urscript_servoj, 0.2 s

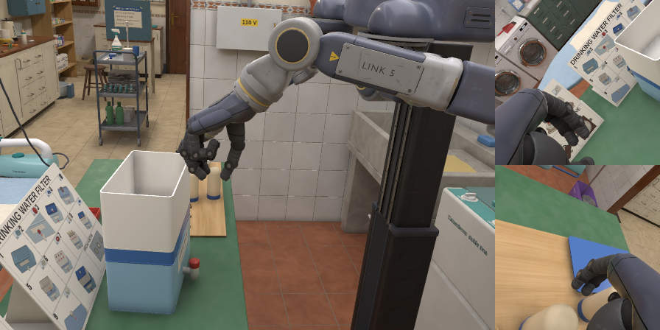R joints 87 66 -120 78 29 -33 65, 441 -505 148, 0 0 -100, 85 -53 0, 64, tips 15 7 124, 24 86 125, 6 86 125, -10 40 66, -22 39 59. L joints 98 93 -77 118 98 -63 1, 391 324 471, 0 -1 -100, -94 35 0, 20, tips 15 -30 124, 24 -65 126, 6 -65 126, -10 -40 66, -21 -39 59. Torso joints 820. Base. Camera 418 972 740, -11 -92 -37, -99 10 6
servoj([1.5144, 1.1581, -2.0899, 1.3543, 0.5145, -0.5735, 1.1274]) # right
rq_move(85) # right
set_thumb([0.015, 0.007, 0.124]) # right
set_index([0.024, 0.086, 0.125]) # right
set_middle([0.006, 0.086, 0.125]) # right
set_ring([-0.010, 0.040, 0.066]) # right
set_little([-0.022, 0.039, 0.059]) # right
servoj([1.7102, 1.6178, -1.3494, 2.0626, 1.7138, -1.0963, 0.0195]) # left
rq_move(203) # left
set_thumb([0.015, -0.030, 0.124]) # left
set_index([0.024, -0.065, 0.126]) # left
set_middle([0.006, -0.065, 0.126]) # left
set_ring([-0.010, -0.040, 0.066]) # left
set_little([-0.021, -0.039, 0.059]) # left
set_torso([0.820])
set_base([0.000, 0.000, 0.0000])

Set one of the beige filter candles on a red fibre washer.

servoj([1.5126, 1.1014, -2.0927, 1.2940, 0.4686, -0.5389, 1.1272]) # right
rq_move(86) # right
set_index([0.024, 0.087, 0.125]) # right
set_middle([0.006, 0.087, 0.125]) # right
set_little([-0.021, 0.039, 0.059]) # right
rq_move(202) # left
set_base([0.000, 0.000, 0.0003])
